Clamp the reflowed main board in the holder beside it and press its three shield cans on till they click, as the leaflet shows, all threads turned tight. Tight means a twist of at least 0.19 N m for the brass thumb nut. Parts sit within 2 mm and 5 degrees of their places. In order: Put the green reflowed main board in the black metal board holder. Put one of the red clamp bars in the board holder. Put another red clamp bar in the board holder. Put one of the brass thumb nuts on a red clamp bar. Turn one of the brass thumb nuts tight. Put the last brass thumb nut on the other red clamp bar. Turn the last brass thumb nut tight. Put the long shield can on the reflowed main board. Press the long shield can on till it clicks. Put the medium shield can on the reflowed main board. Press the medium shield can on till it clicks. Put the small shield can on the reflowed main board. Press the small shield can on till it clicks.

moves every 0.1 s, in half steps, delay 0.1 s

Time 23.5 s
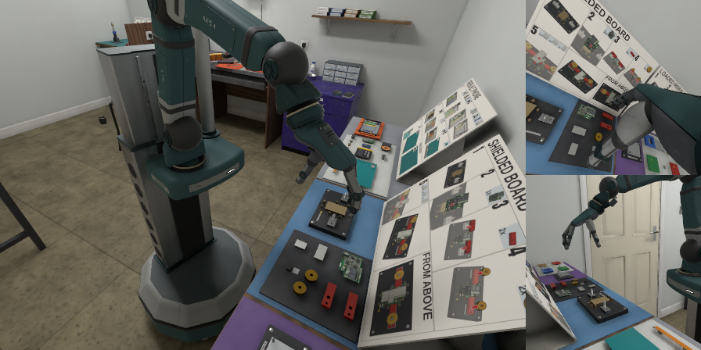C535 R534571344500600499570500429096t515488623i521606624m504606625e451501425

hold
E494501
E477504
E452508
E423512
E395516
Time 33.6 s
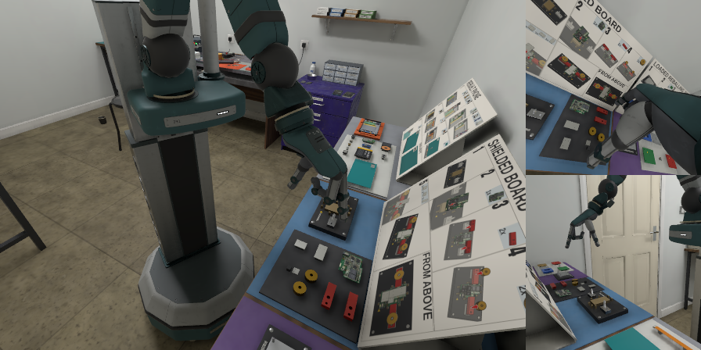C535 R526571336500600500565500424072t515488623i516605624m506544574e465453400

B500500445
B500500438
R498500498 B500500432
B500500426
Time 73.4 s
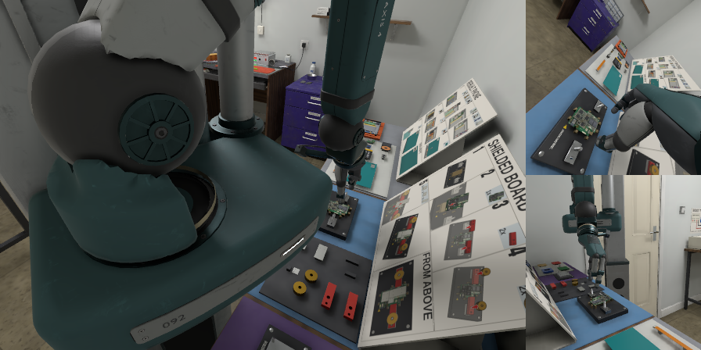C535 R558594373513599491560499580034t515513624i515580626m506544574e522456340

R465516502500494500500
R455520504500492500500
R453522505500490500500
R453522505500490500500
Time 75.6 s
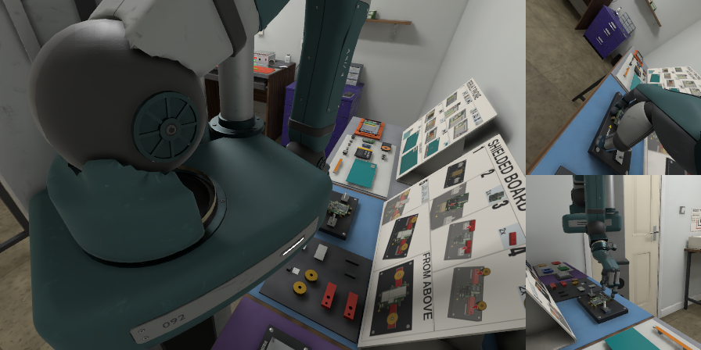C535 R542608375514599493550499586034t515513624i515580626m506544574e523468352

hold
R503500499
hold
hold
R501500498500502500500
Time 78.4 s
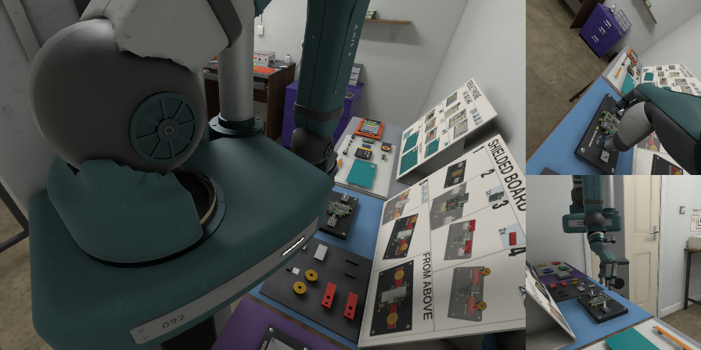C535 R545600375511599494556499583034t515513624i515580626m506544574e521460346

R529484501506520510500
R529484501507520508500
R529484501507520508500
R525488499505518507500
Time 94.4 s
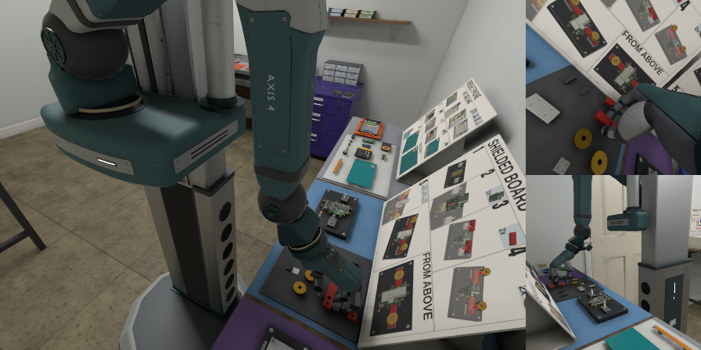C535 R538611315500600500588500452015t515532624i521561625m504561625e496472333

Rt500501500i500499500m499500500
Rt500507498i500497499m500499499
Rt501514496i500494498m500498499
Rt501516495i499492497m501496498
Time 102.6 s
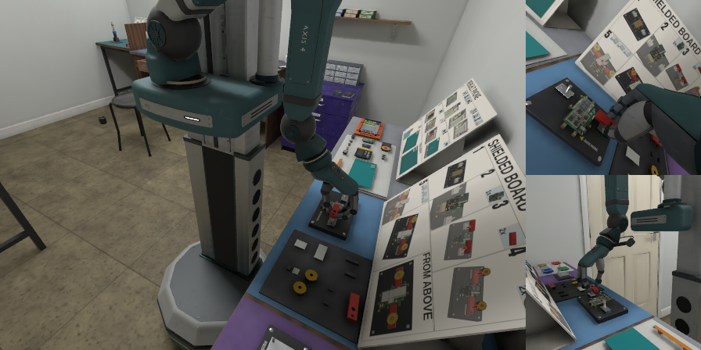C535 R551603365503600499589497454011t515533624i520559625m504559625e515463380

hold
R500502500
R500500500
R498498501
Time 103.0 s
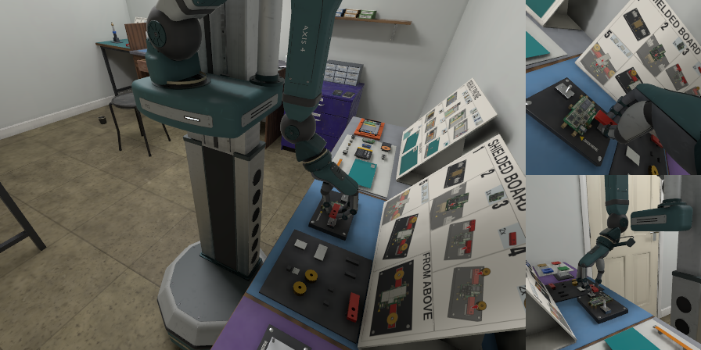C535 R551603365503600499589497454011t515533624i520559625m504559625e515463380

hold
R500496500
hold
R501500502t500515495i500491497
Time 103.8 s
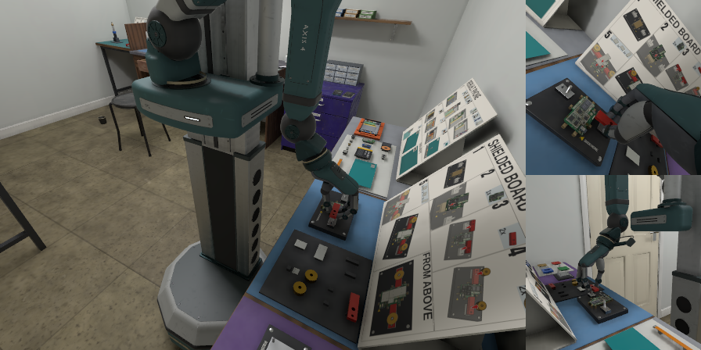C535 R551603366503600499589497454011t514534624i521559625m504560625e515463380

R500504500
hold
R500502500500500500500
hold
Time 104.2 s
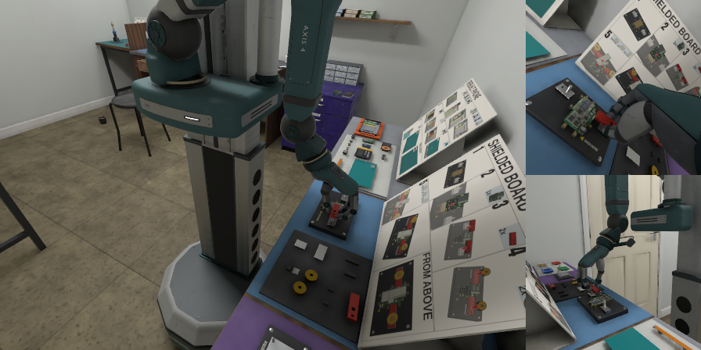C535 R551603366503600499589497454011t514534624i521559625m504560625e515463380

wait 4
R501500502
R502498499
R500500497
R500502500
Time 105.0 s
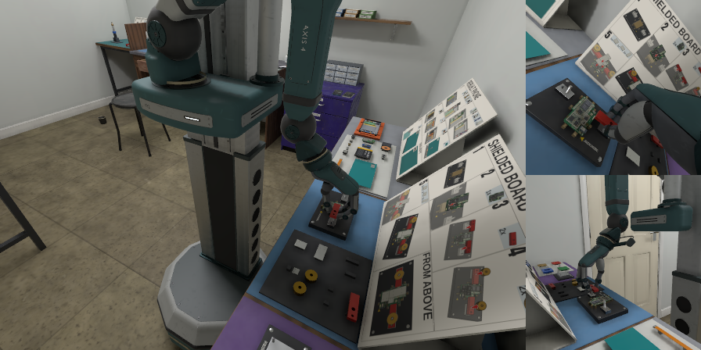C535 R551603365503600499589497454011t514534624i521559625m504560625e515463380

R500504500t502514495
R500504500
R500504500
hold
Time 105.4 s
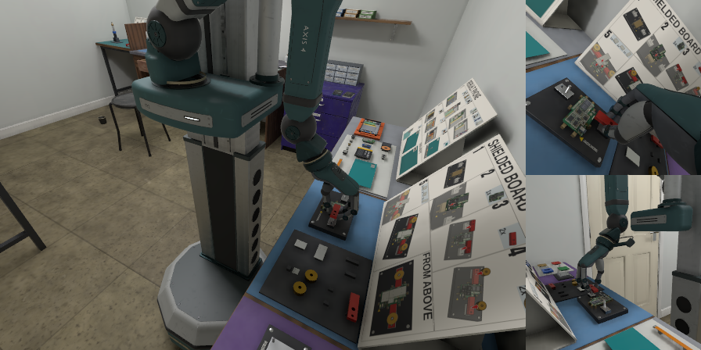C535 R551603365503600499589497454011t515534624i521559625m504560625e515464380

hold
hold
R498502501
hold
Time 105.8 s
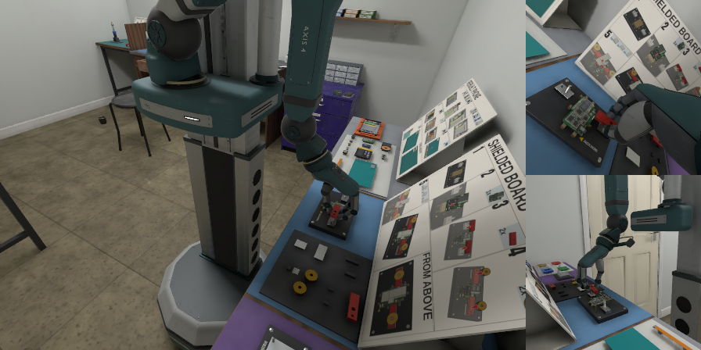C535 R551603365503600499589497454011t515534624i521559625m504560625e515464380

hold
hold
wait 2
R500500500
R499500498
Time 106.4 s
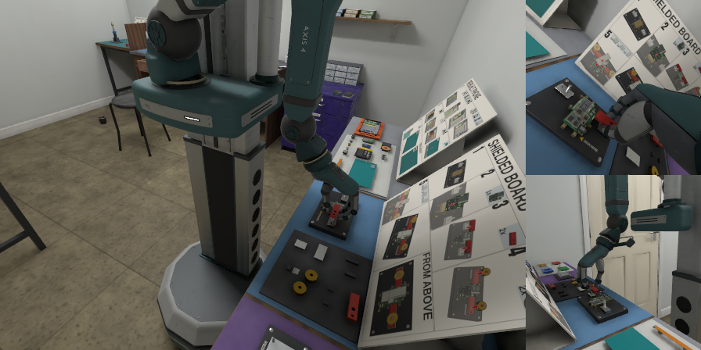C535 R551603365503600499589497454011t515534624i521559625m504560625e515464380

R497500500
R494498499
R497498500
hold
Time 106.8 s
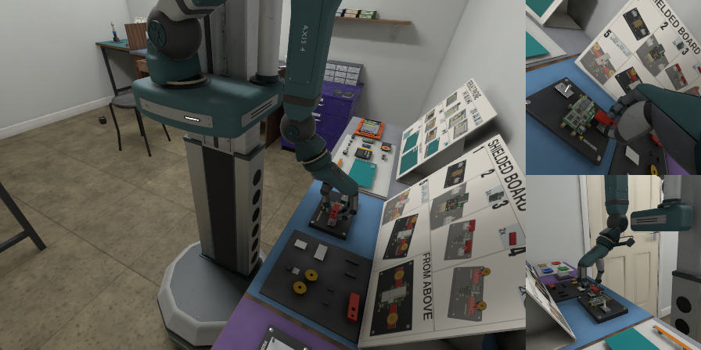C535 R550603365502600499589497454011t515534624i521559625m504560625e515463380

R500502500
hold
R500504500
hold
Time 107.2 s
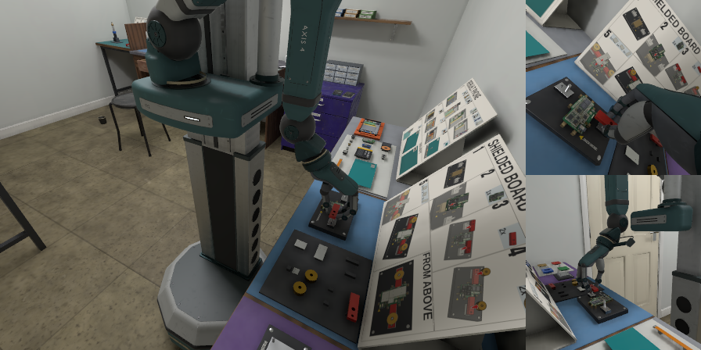C535 R550603365503600499589497454011t515534624i521559625m504560625e515463380

R500500500
R500498503
R498500504
R498498501
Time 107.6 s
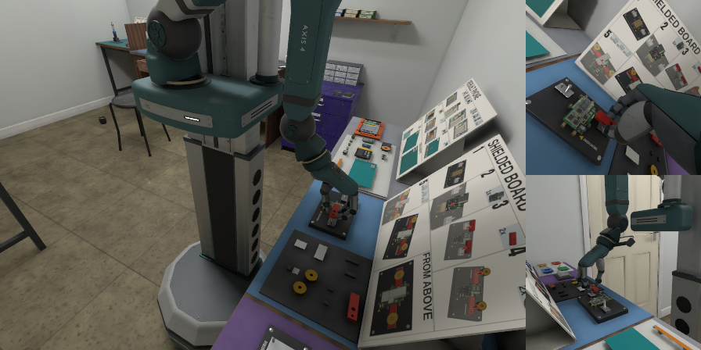C535 R550603366503600499589497454011t515534624i521559625m504560625e515463380

R500496503
R501498502
R500502500
hold
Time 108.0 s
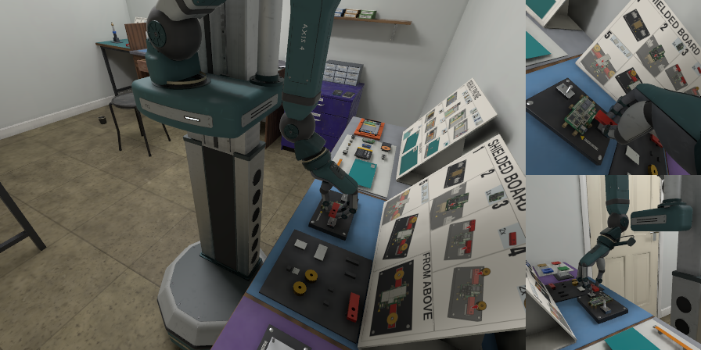C535 R550603366502600499589497454011t515534624i521559625m504560625e515463380

R500502500
R500502500
R498504501
R500504500
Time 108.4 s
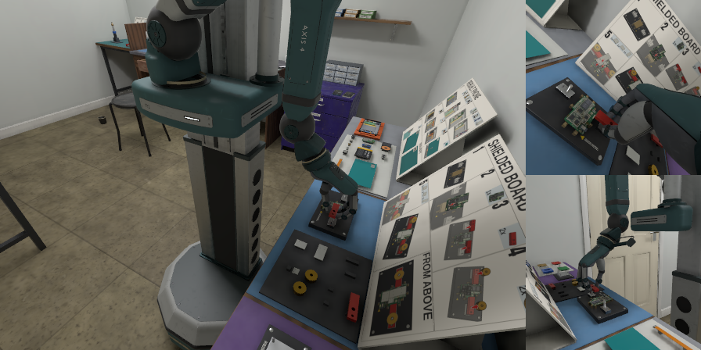C535 R550603366503600499589497454011t515534624i521559625m504560625e515463380

hold
R500500503
R501498502
R501500502
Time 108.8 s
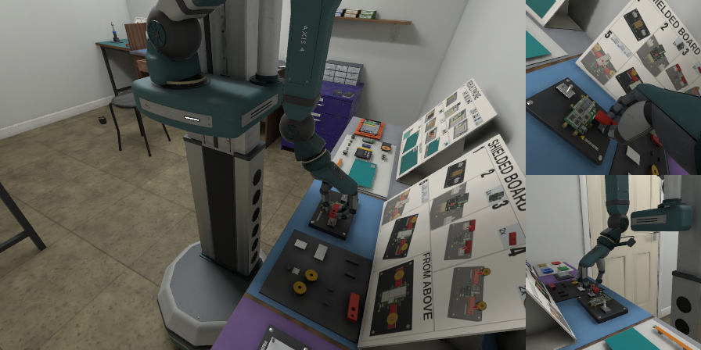C535 R551603366503600499589497454011t515533624i521559625m504560625e515463380

R504498502
R504496502
R503498500
hold
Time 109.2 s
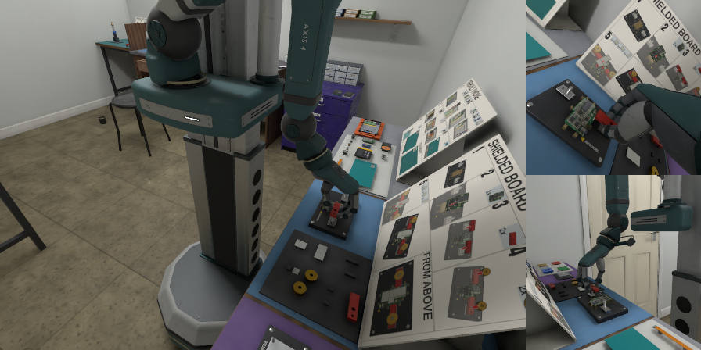C535 R551602366503600499589497454011t515534624i521559625m504560625e515463380

R500502500
R500504500
hold
R500502500
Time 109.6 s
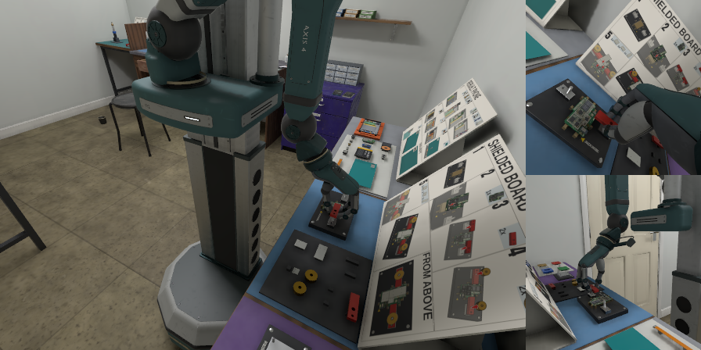C535 R551603366503600499589497454011t515534624i521559625m504560625e515463380

R498504501
R497504500
R499502498
R499498498
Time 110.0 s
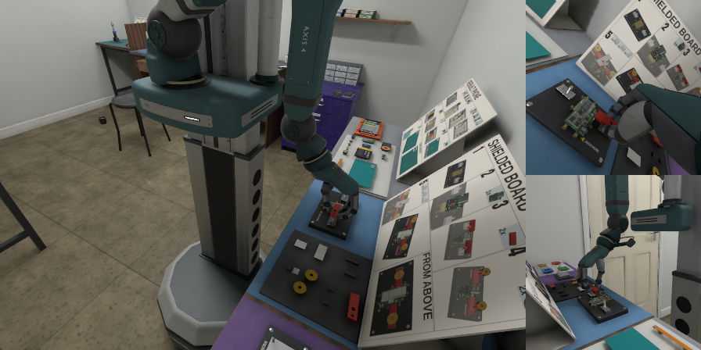C535 R551603366503600499589497454011t515534624i521559625m504560625e515464380

R500498500
R501502502
hold
R500502500
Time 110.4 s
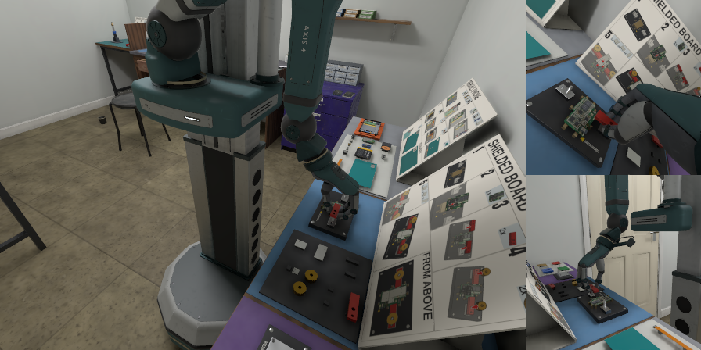C535 R551603366503600499589497454011t515534624i521559625m504560625e515463380

R500504500
hold
R500500497
hold
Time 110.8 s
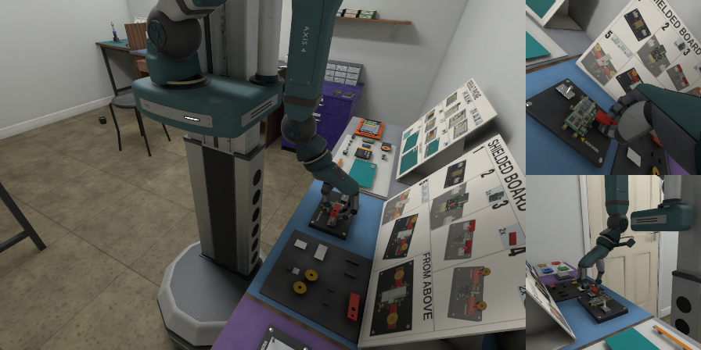C535 R551603366503600499589497454011t515534624i521559625m504560624e515464380

hold
R500502500
R500504500
hold
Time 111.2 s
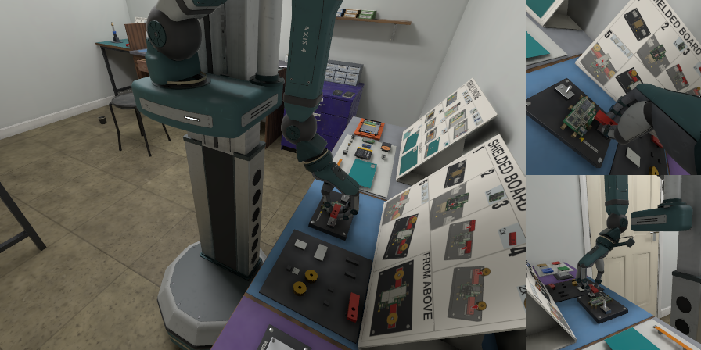C535 R551603365503600499589497454011t515534624i521559625m504560624e515464380

hold
R500500497
hold
hold
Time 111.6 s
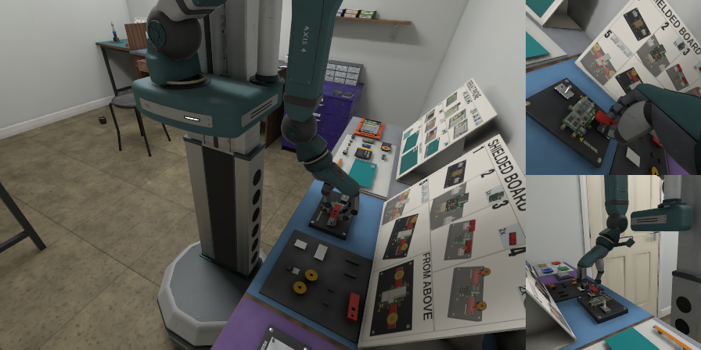C535 R551603365503600499589497454011t515534624i521559625m504560624e515464380

R498502501
R498504501
R500504500t501514496i499490496
R499502498
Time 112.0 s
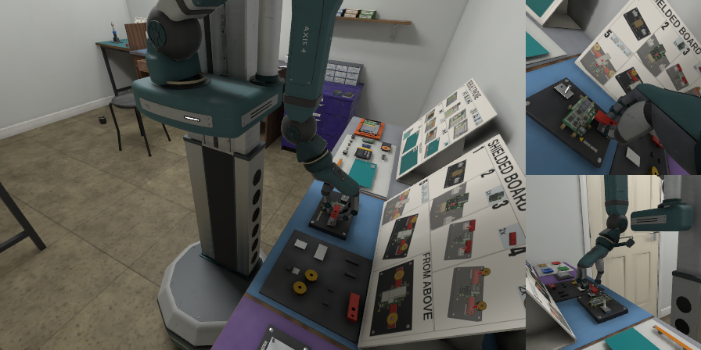C535 R551603365503600499589497454011t515534624i521559625m504560624e515464380

R497500500
hold
hold
R500502500
hold
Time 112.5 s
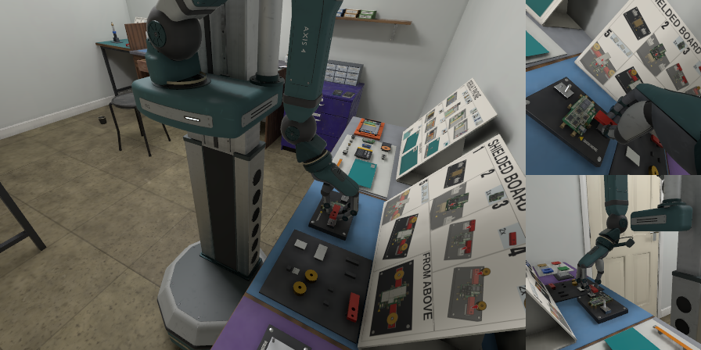C535 R551603365502600499589497454011t515533624i520559625m504559625e515464380

R500502500
R498502501
R498504501
hold
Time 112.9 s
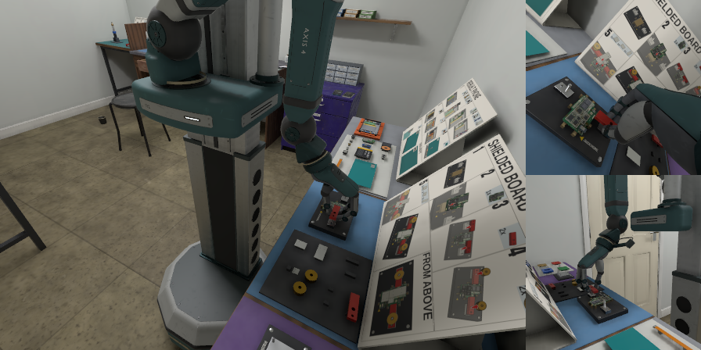C535 R551604365503600499589497454011t515533624i520559625m504560625e516464379

R500502500
R500502500
R500504500
hold
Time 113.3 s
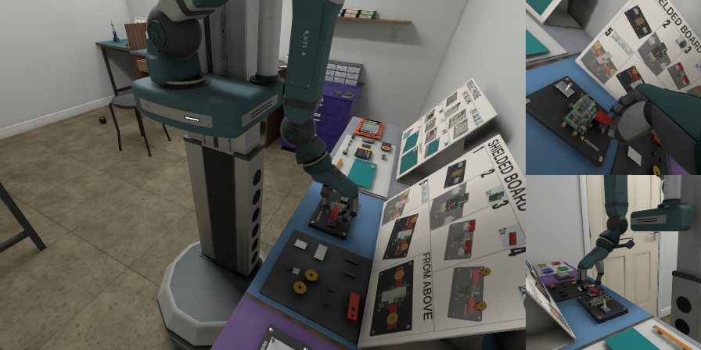C535 R551604365502600499589497454011t515533624i520559625m504560625e516465379

R500502500
R500502500
R500502500
R500502500
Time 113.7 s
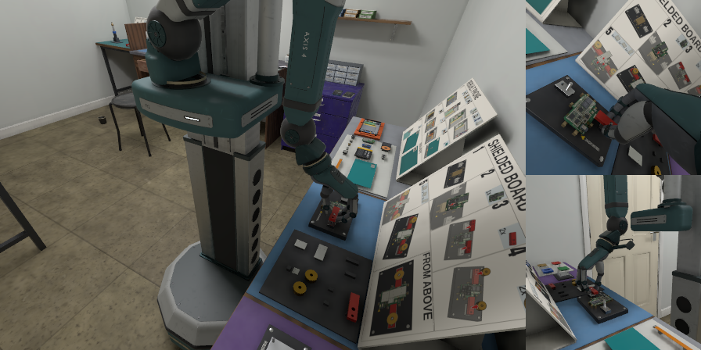C535 R551605365502600499589497454011t515533624i520559625m504560625e516466379

R500504500
hold
R498502501
R498502501
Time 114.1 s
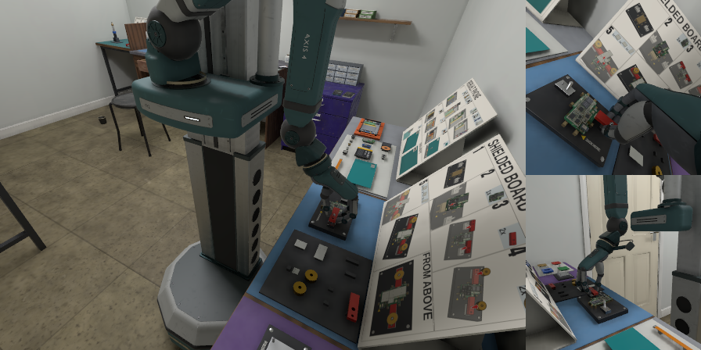C535 R551606365503600499589497454011t515533624i520559625m504560625e517466379

R500504500
R500504500
hold
R500502500
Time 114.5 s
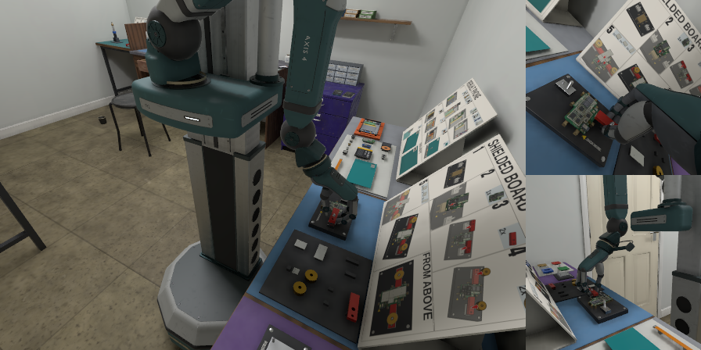C535 R551606365502600499589497454011t515533624i520559625m504560625e517467379

R500502500
R500502500
R500502500
R500504500
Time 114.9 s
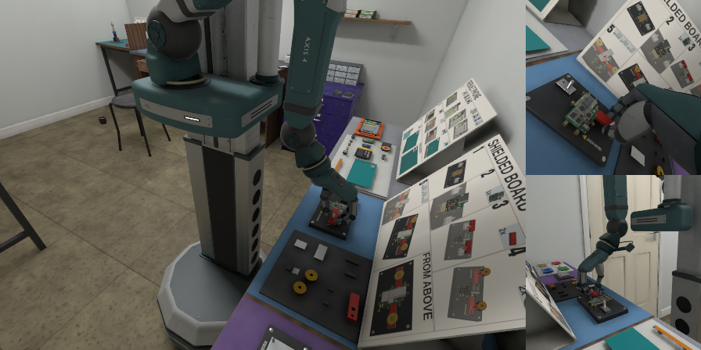C535 R551607365502600499589497454011t515533624i520559625m504560625e517467378

hold
R500502500
R500502500
R500502500
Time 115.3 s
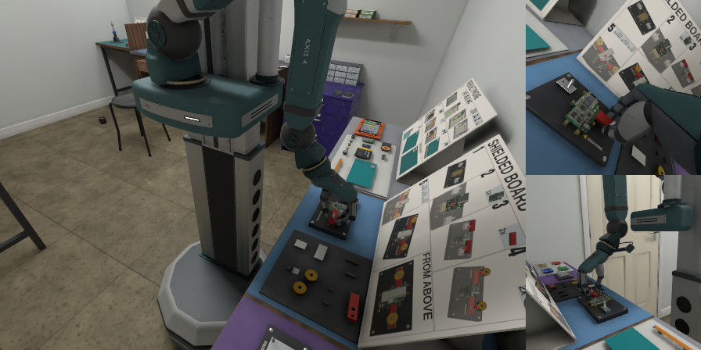C535 R551608365502600499589497454011t515533624i520559625m504559625e518468378

R500502500
R500504500
hold
R500502500
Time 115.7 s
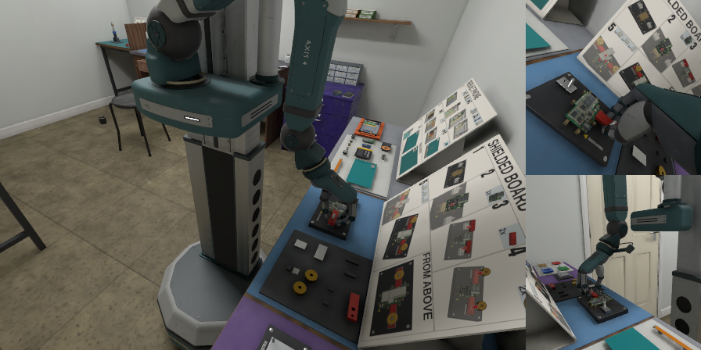C535 R551608365502600499589497454011t515533624i520559624m504559625e518468378

R500504500
hold
R500504500
hold
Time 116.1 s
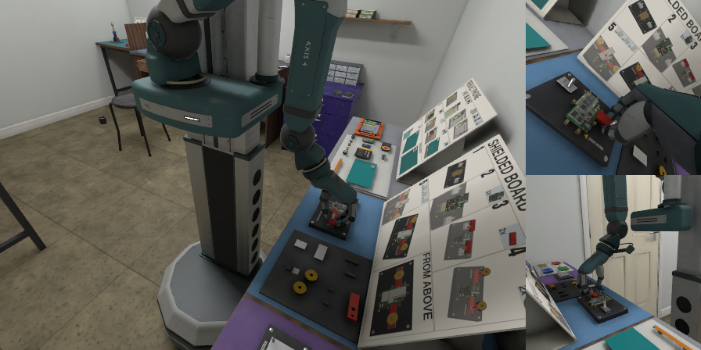C535 R551608365503600499589497454011t515533624i520559624m504559625e518469378

hold
Ri500492497
R500502500501500502500
R500500500500500500500
hold
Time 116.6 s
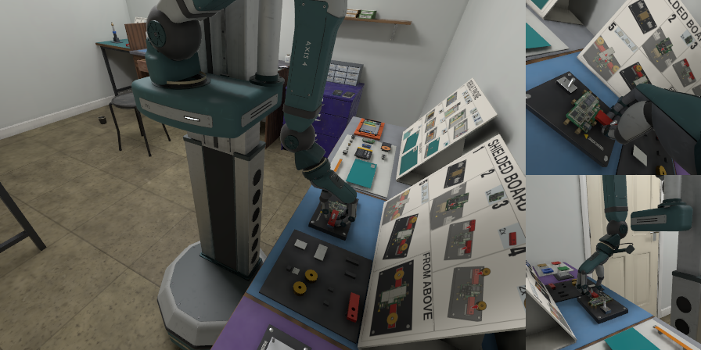C535 R551608365502600499589498454011t515533624i520559624m504559625e518468378

hold
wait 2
Rt502514496i500492498
Rt501506498i500496499m500498499
Rt500499500i500501500m500501500
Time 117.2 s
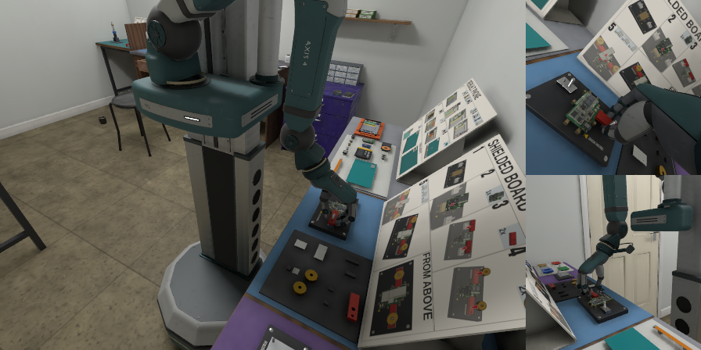C535 R551608365503600499589497454011t515533624i521559625m504560625e518468378

Rt500497500i500503500m500503500
Rt500496500i500505500m500505500
Rt500494500i500507500m500507500
hold
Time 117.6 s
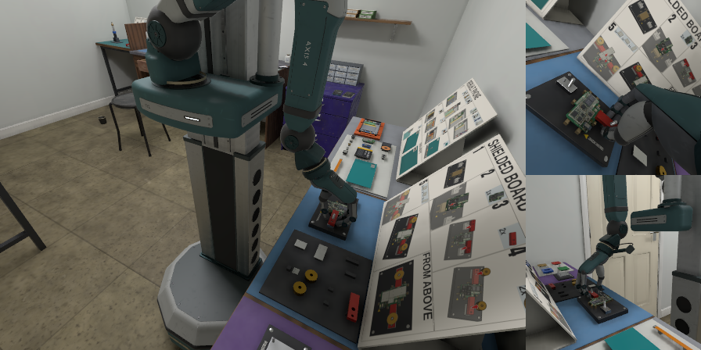C535 R551608365502600499589497454019t515529624i521563625m504563625e518468378

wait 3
Rt501500500
Ri500501500
hold
hold
R500496500t500491500i500509500m500510500
R500490500t500484500i500516500m500517500
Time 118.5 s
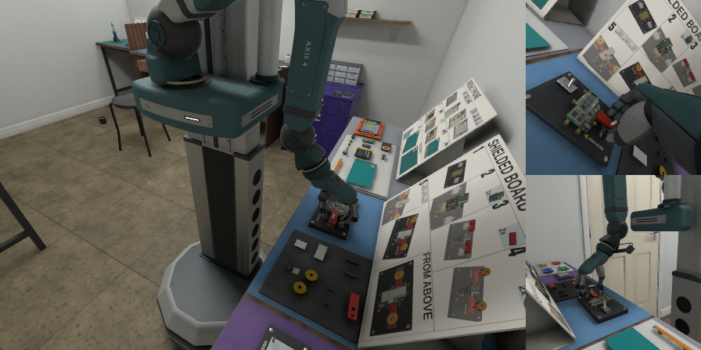C535 R551608365503600499589497454028t515525624i521568625m504568625e518468378

R500482500
R500478500t500491500
R500478500
R500478500
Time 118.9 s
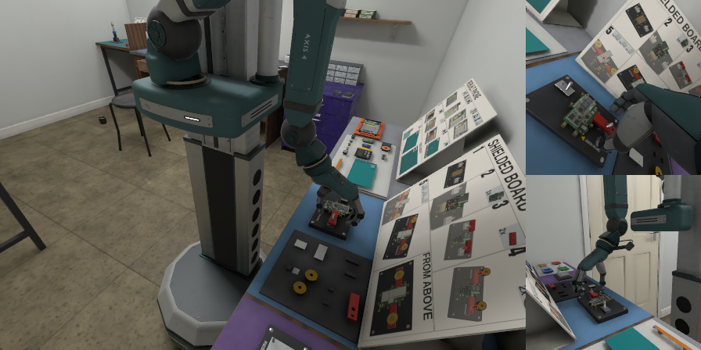C535 R551605365503600499589497454059t515510624i521584625m504584625e516464379

R503478498
R505482494
R508484491
R513488487500502500500
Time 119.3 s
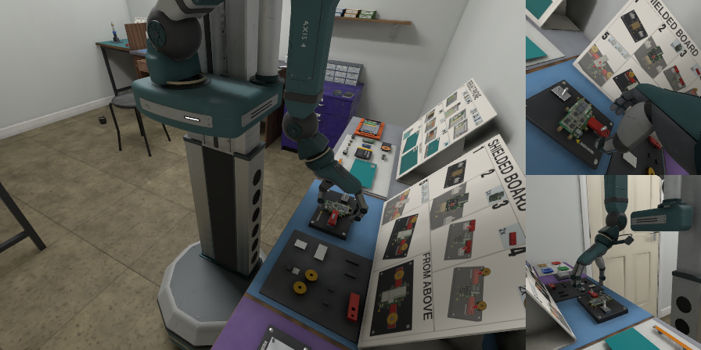C535 R552601364503600499589497454060t515509624i521584625m504585625e514462380

R514490489
R511492491
R506496495
R504498495
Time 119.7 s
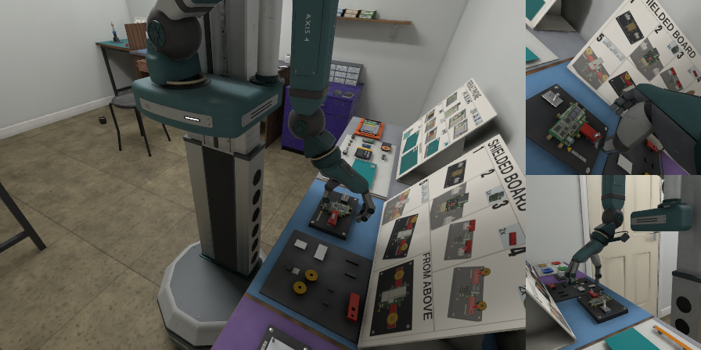C535 R554599362503600499588497453060t515509624i521584625m504585625e512460380

hold
hold
hold
B504500500
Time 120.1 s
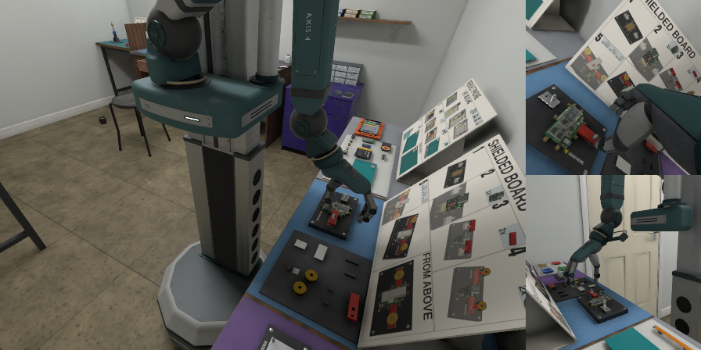C535 R555598361502600498588497453060t515509624i521584625m504585625e512460380

B517500500
B533500500
R496500495 B545500500
B550500500
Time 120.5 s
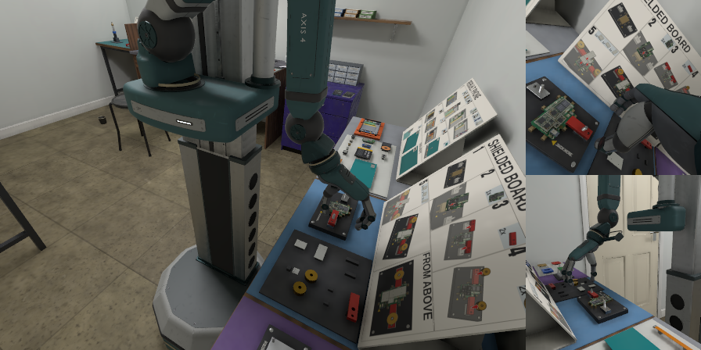C535 R549598351502600498588497453060t515509624i521584625m504585625e506460370

B546500500
B535500500
B518500500
hold
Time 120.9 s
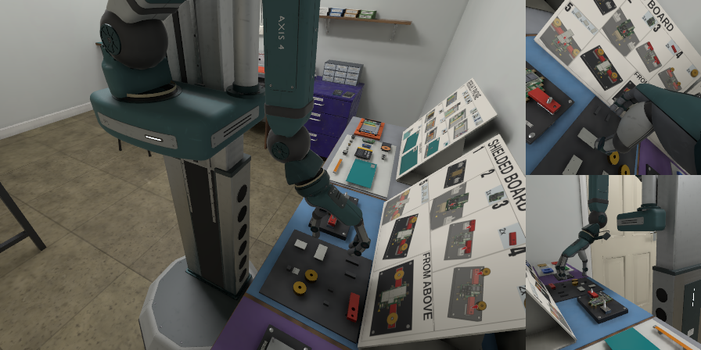C535 R542598337503600499588497453060t515509624i521584625m504585625e499460357

hold
hold
hold
hold
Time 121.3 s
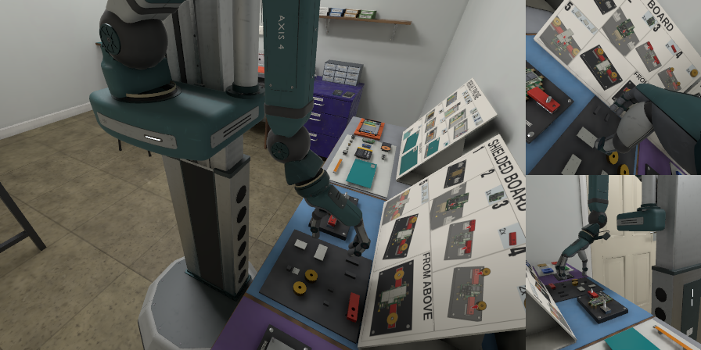C535 R542598338502600499588497453060t515509624i521584625m504585625e500460357

hold
hold
hold
hold
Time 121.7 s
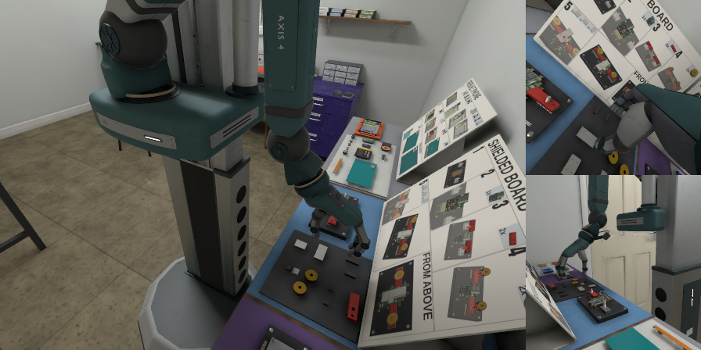C535 R542598338502600499588497453060t515509624i521584625m504585625e500460357

Rt500499500i500502501m500498500
Rt500493501i499508502m500485494
Rt500486501i497515501m501467478
Rt500482499i495517498m502464460
